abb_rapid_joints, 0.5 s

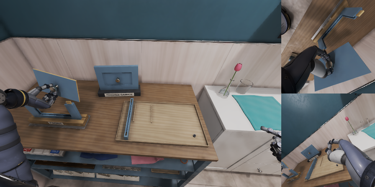R joints -24 39 32 112 122 -57 6, 410 -322 260, 13 97 -19, 99 -11 13, 0, tips 33 78 94, 29 110 121, 5 40 64, -10 38 59, -22 38 55. L joints 1 29 52 126 48 -101 163, 425 531 292, 99 6 -11, 11 -5 99, 22, tips 14 -26 124, 23 -62 125, 6 -64 125, -10 -43 56, -22 -41 51. Torso joints 799. Base. Head 16 43. Camera 130 23 666, 70 20 -68, 28 -96 0
T_ROB_R: MoveAbsJ [-24.1,38.8,32.2,111.7,121.8,-56.8,6.1], vmax, fine, tool0;
T_ROB_R: g_MoveTo 0.0;
T_ROB_R: Set_thumb [33.0,77.9,94.5];
T_ROB_R: Set_index [28.6,110.3,121.4];
T_ROB_R: Set_middle [5.4,40.3,64.3];
T_ROB_R: Set_ring [-10.0,37.9,59.1];
T_ROB_R: Set_little [-21.6,37.5,54.6];
T_ROB_L: MoveAbsJ [0.6,29.3,52.0,125.9,48.4,-101.2,163.0], vmax, fine, tool0;
T_ROB_L: g_MoveTo 21.7;
T_ROB_L: Set_thumb [13.7,-26.2,124.5];
T_ROB_L: Set_index [23.0,-61.8,125.1];
T_ROB_L: Set_middle [5.6,-64.0,124.8];
T_ROB_L: Set_ring [-10.1,-43.2,55.9];
T_ROB_L: Set_little [-21.8,-41.3,50.9];
Set_torso [799.5];
Set_base [0.0,0.0,0.0];
Set_head [16.1,43.1];

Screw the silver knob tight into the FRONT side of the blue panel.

T_ROB_R: MoveAbsJ [-24.1,38.8,32.2,111.6,121.8,-56.9,6.0], vmax, fine, tool0;
T_ROB_R: Set_thumb [32.9,78.2,94.7];
T_ROB_R: Set_index [28.7,109.4,121.3];
T_ROB_R: Set_middle [5.4,40.3,64.2];
T_ROB_R: Set_ring [-10.2,37.3,58.8];
T_ROB_R: Set_little [-21.8,37.3,55.4];
T_ROB_L: MoveAbsJ [2.2,40.2,57.6,107.0,51.6,-109.8,167.2], vmax, fine, tool0;
T_ROB_L: g_MoveTo 7.0;
T_ROB_L: Set_thumb [17.1,-49.2,117.4];
T_ROB_L: Set_index [20.9,-48.5,120.0];
T_ROB_L: Set_middle [5.8,-55.5,121.7];
T_ROB_L: Set_ring [-10.2,-43.4,55.7];
T_ROB_L: Set_little [-21.4,-41.3,50.9];
